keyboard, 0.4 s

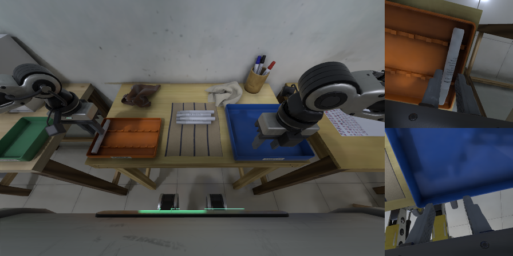R 217 346 172, 0 100 0, 100 0 -1, 45. L -346 390 249, 0 100 0, -100 0 1, 22. Base. Head 0 56. Camera 441, 0 83 56, 100 0 0

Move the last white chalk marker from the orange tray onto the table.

L> f17
